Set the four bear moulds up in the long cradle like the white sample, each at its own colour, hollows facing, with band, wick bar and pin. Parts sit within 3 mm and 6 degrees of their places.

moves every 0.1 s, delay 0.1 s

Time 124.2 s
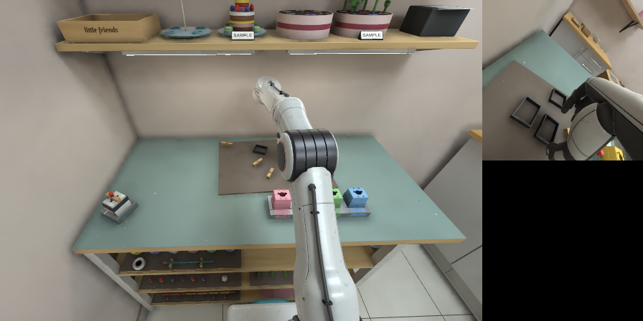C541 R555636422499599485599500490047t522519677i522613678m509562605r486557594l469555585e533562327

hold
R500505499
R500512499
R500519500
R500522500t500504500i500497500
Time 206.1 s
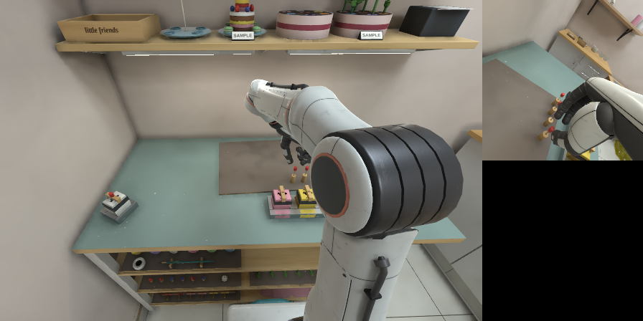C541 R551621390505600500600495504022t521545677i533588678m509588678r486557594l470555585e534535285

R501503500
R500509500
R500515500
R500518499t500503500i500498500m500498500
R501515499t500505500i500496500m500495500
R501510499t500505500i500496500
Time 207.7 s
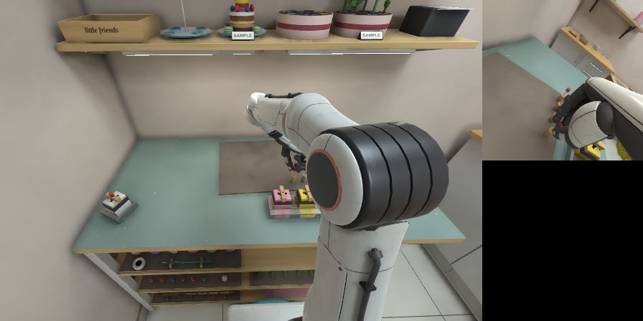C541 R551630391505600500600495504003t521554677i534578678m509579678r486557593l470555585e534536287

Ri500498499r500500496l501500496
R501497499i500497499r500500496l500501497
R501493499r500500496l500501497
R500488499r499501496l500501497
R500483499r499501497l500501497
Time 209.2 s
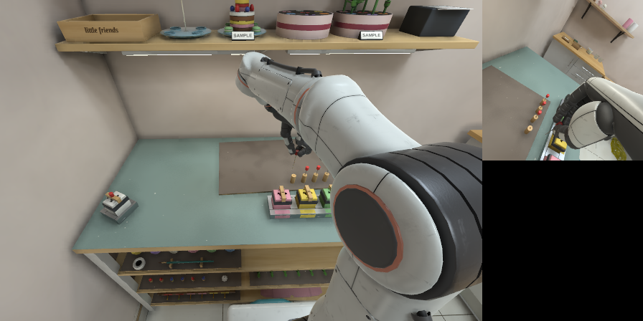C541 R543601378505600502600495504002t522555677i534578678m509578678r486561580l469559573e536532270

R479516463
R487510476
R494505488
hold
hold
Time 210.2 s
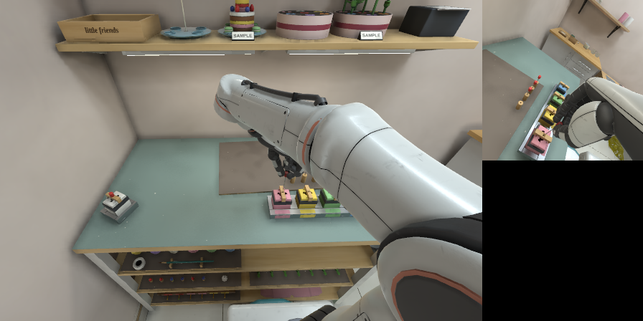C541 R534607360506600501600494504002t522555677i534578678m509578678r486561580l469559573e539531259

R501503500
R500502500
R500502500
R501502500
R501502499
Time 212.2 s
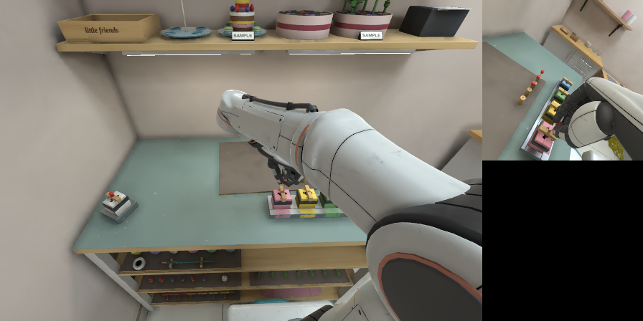C541 R534616360506600500600494504002t522555677i534578678m509578678r486561580l469559573e539531261

R500505500
R501505499
R501505499
R501505500
R501505500
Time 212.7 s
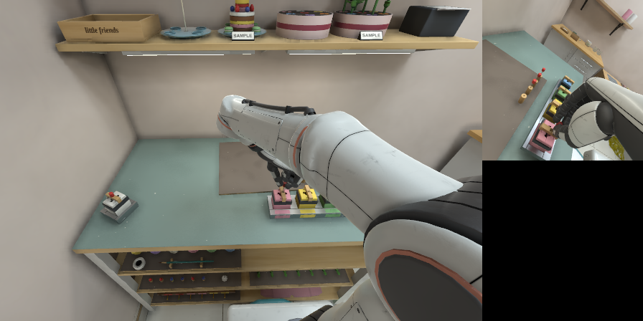C541 R534619360506600500600494504002t522555677i534578678m509578678r486561580l469559573e538531262

R500505500
R500505500
R500505499
R501505499
R501505500
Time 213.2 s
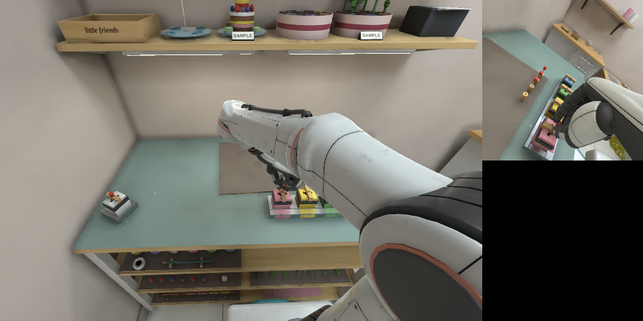C541 R534622360506600500600494504002t522555677i534578678m509578678r486561580l469559573e538531263

R501505500
R500504499
R500504499
R501505500
R501505500
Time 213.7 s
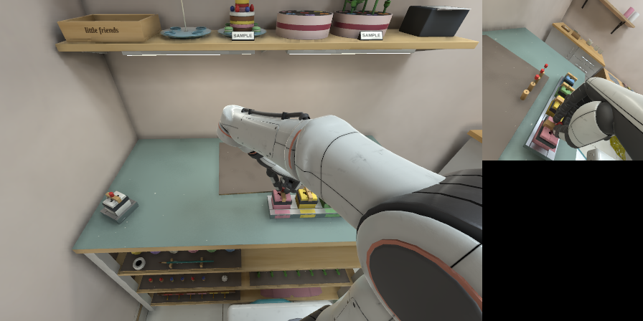C541 R534625360506600500600494504002t522555677i534578678m509578678r486561580l469559573e538531263

hold
hold
hold
Rt499504498i500498499m500497499
Rt500501500i500499500m500499500
Rt500499500i500501500m500501500
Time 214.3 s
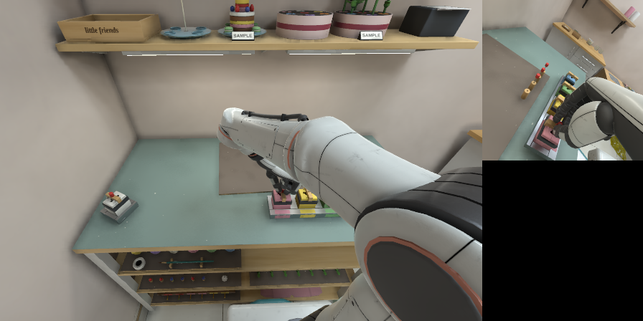C541 R534626360506600500600494504002t522555677i534578678m509578678r486561580l469559573e537531264

Rt500499500i500502500m500502500
Rt500498500i500503500m500503500
Rt500497500i500503500m500503500
Rt500495500i500505500m500505500r500498503l500499502
Rt499497500i500503500m500503500r500499505l501497507
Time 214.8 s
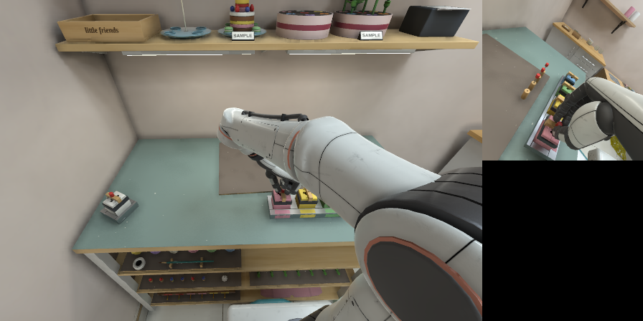C541 R534626360506600500600494504008t522552677i534581678m509582678r486561580l469559573e537531264

Rr500498505l501498505
Rr500498509l502497505
R500498500t500497499i500502500m500502499l501498504
R500494500r500499507l501498504
R501488499
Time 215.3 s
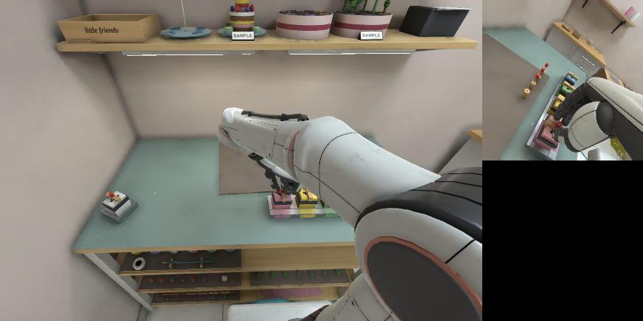C541 R534626360506600500600494504015t521549677i534585678m509585678r486557590l470555580e537531264

R501483499t500499500l500500502
R502479502t500498500i500502500m500502500l500501502
R506477506
R515478515
R527484527
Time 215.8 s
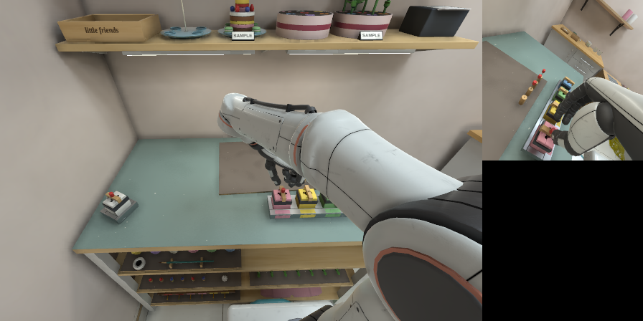C541 R535616362505600500600495504021t521545676i534587678m509588677r486557593l470555584e538531262

R535494537
R540506543
R539515542
R535518537
R528516530
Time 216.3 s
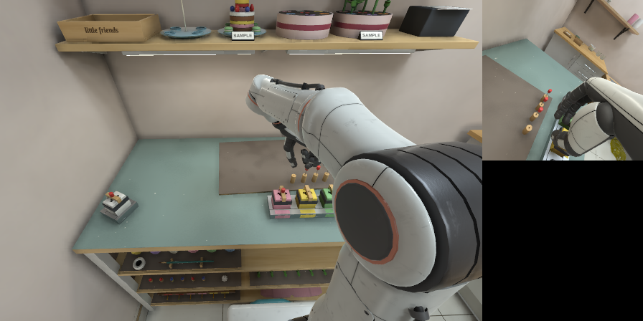C541 R553615381505600499600496504022t521544676i534588678m509588677r486557593l470555584e536533276

R519511520
R511505511
hold
hold
hold
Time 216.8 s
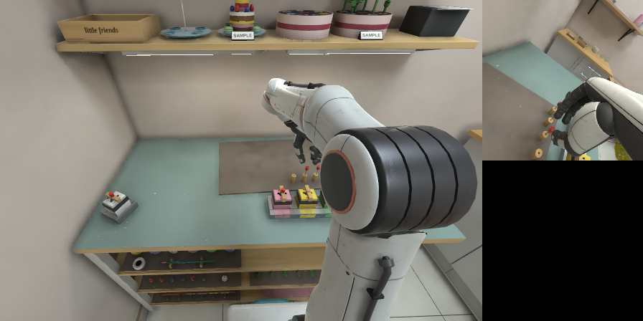C541 R562621391505600500600495504022t521544676i534588678m509588678r486557593l470555584e537535285

hold
hold
hold
hold
R500504499
R499509499
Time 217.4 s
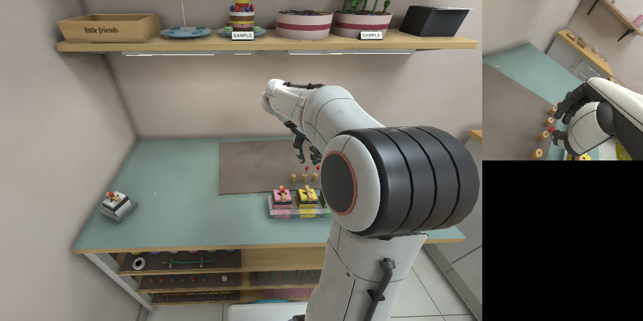C541 R562621391505600500600495504022t521544676i534588678m509588678r486557593l470555584e537535284

R499515500
R500518500t500502500i500497500m500498500
R501515499t500504500i500495500m500496500
R501509499m500496500
Rt500504500i500495500m500496500
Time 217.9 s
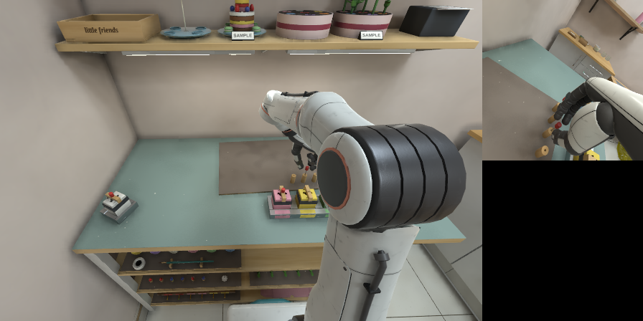C541 R562629392505600500600495504017t521547676i534585678m509586678r486557593l470555584e536535286

R500501499t500503500i500495500m500496500
Rt500503500i500495500m500496500
Rt500503500i499495500m500495500
Rt500503500i499495500m500495500
Rt500503500i500495500m500495500
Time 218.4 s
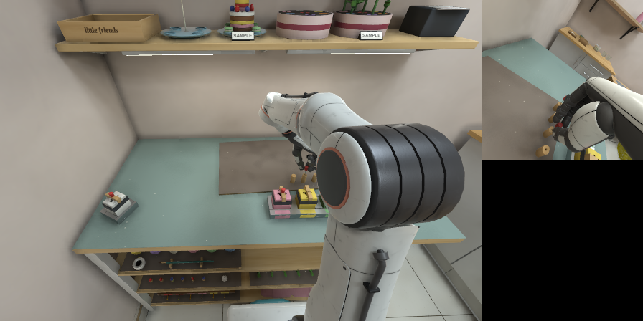C541 R562630391505600500600495504006t522552676i534578678m509580678r486557593l470555584e536535287

Rt500501501i500499500m500501500
Rt500503499i499498499m499499499
Rt500506498i499497498m499497498r500500496l501501497
Rm499495498l501501496
R500498499t500504499m500496499r500500496
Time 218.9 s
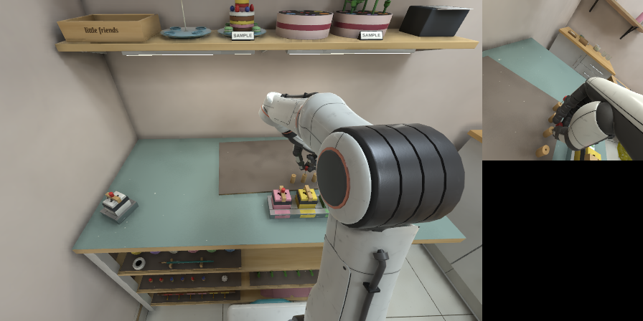C541 R562630391505600500600495504003t521553676i534576678m509578678r486557592l470556583e536535287

R500496499r500500496l501501496
R500494499t500504499r500500496
R500488499r499500496l500501497
R500482499r499501496l500501497
R501476499
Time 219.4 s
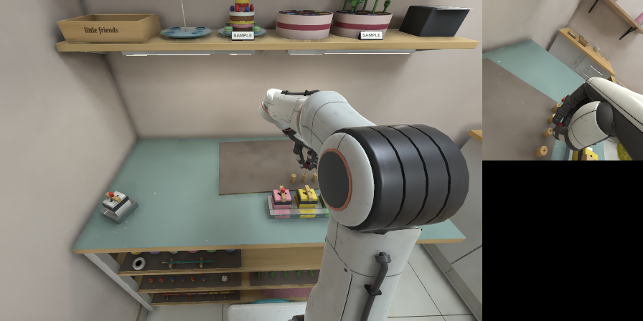C541 R562626391505600500600495504002t521553676i534575678m509578678r486557586l470557577e536535286

R501472499
R501466499i499498500r500502498l500500499
R500464498t500505499
R499466492t501506498i499497499m500496498
R497471483t501507498r500501498l500501498
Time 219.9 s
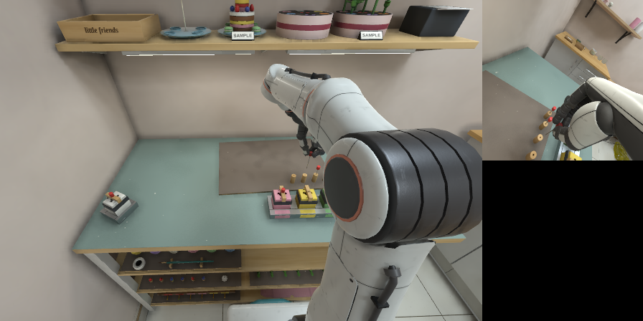C541 R562609391505600501600495504002t521553677i533575678m509578678r486560582l469558575e537534282

R494480467
R491489453t500507498r499501498
R490502448l501501499
R491512451
R493513463
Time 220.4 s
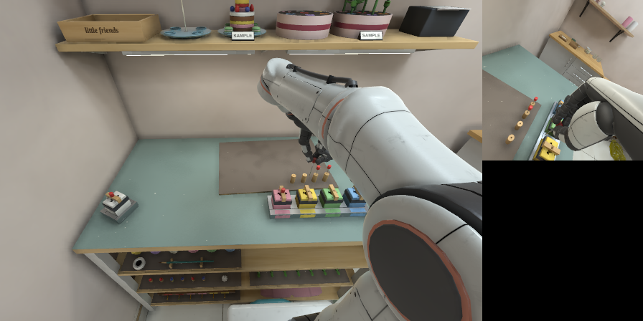C541 R558603370505600502600495504002t522553676i534575678m509578678r485560580l469559573e539531263

R496508477
R498504490499500501500
hold
hold
hold
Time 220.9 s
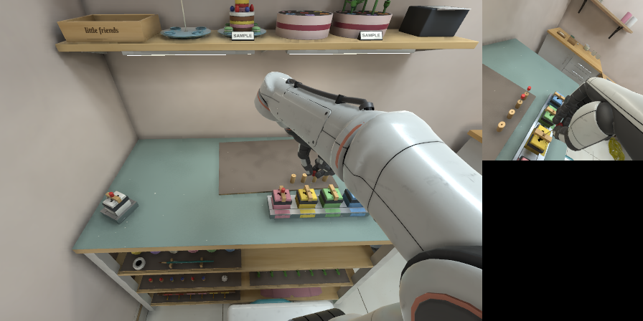C541 R556606361505600501600495504002t522553676i534575678m509578678r485561580l469560573e540531253

hold
R501501499
R502503499501500500500
R502504499
R502504499501500501500
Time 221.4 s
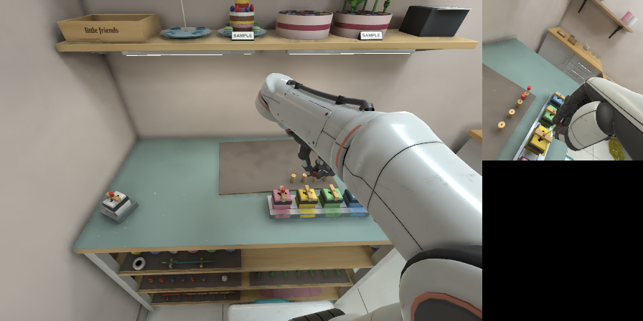C541 R556607361505600502600495504002t522553676i534575678m509578678r485561580l469560573e540531253

R501503499
R501502499
R500502500
R500502500
R500502500
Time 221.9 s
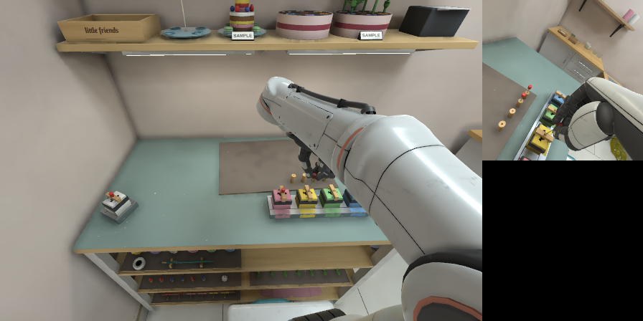C541 R556609361504600502600496504002t522553676i534575678m509578678r485561580l469560573e540531253

R501502499
R501502499
R500502500
R500502500
R500503500
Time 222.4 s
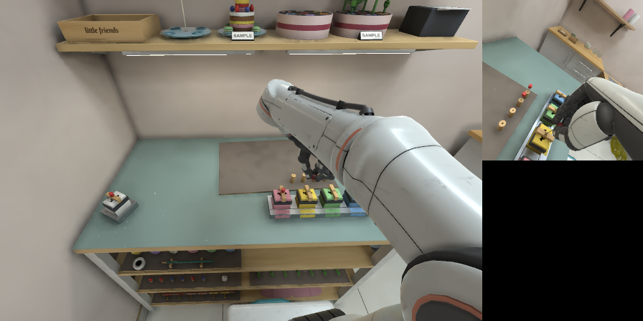C541 R556610361504600502600496504002t522553676i534575678m509578678r485561580l469560573e540531253

R501504499
R501504499
R500504500
R500505500
R500505500
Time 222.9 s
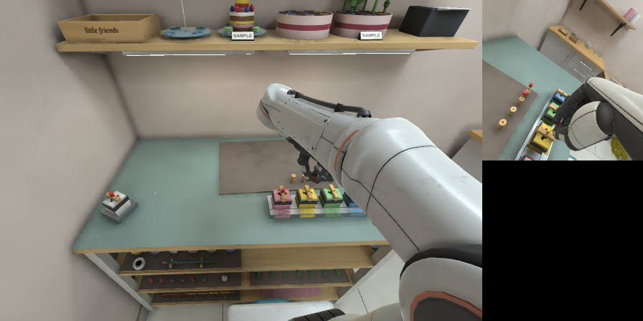C541 R557613361504600502600496504002t522553676i534575678m509578678r485561580l469560573e540531253

R500505499
R500505499
R501505500
R501505500
R500505500
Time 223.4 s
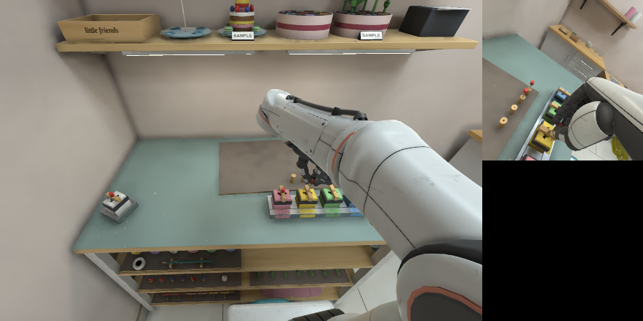C541 R557616361504600502600496504002t522553676i534575678m509578678r485561580l469560573e540531254

R500505500
R500505500
R501505499
R501505499
R500505499
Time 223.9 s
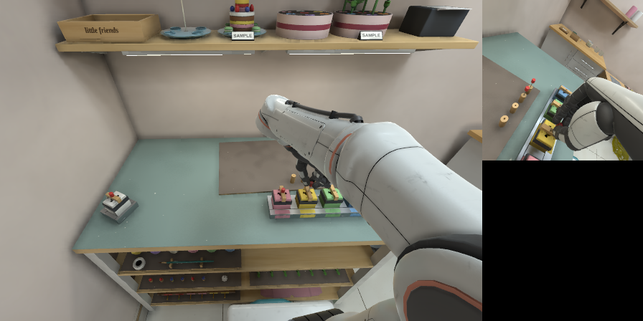C541 R557619361504600502600496504002t522553676i534575678m509578678r485561580l469560573e540531255

R500505500
R500505500
R501505500
R500505500
R500505499
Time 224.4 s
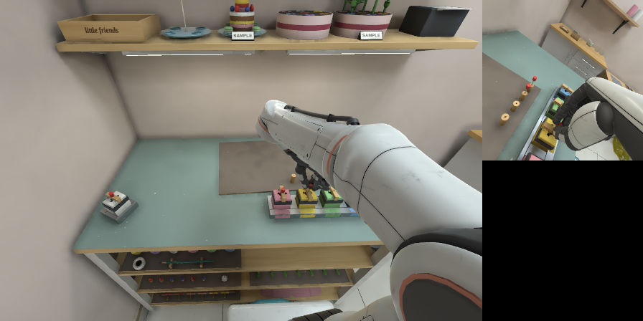C541 R557622361504600502600496504002t522553676i534575678m509578678r485561580l469560573e540531255

R500505499
R501504500
R501505500
R500505499
R500505499
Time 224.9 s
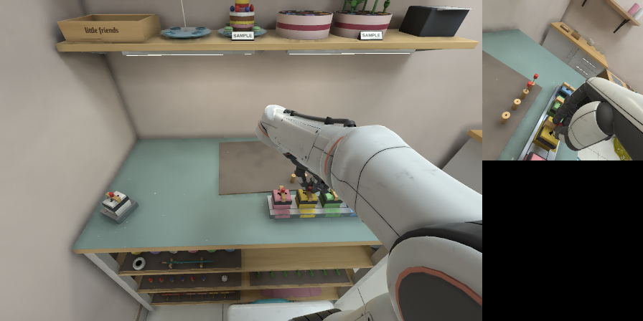C541 R557625361504600502600496504002t522553676i534575678m509578678r485561580l469560573e540531256

hold
hold
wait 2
Rt499506498i500498500r500501499
Rt500503499i500499500m500498499l500500499
Rt500499500i500501500m500501500r500499500l500500501
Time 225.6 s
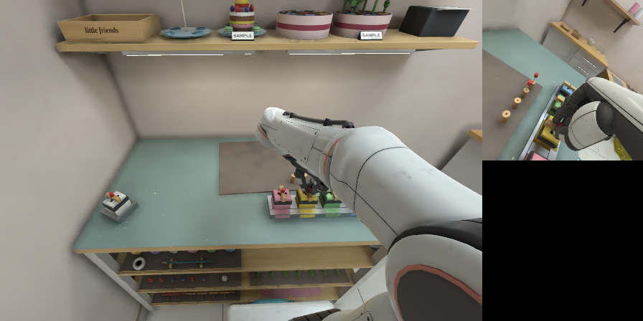C541 R557626361504600502600496504002t522553676i534575678m509578678r485561580l469560573e540531257

R500500500t500499500r500499500l500500501
Rt500498500i500502500m500502500l501500500
Rt500498500i500503500m500502500
Rt500496500i500504500m500504500
Rt500497500m500504500
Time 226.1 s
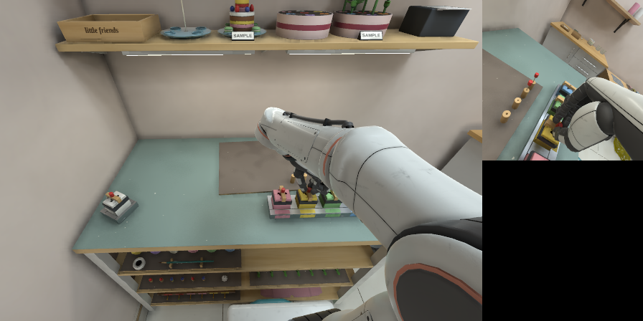C541 R556626361504600502600496504006t521551676i534577678m509580678r486560580l469560573e540531257

Rt500499500i500505500r500499505l501497503
Rl500498504
Ri500504500m500501500r500496507l501497508
R501496500t500498500i500504500m500503500r500498508l500500505
R501492499l501500503
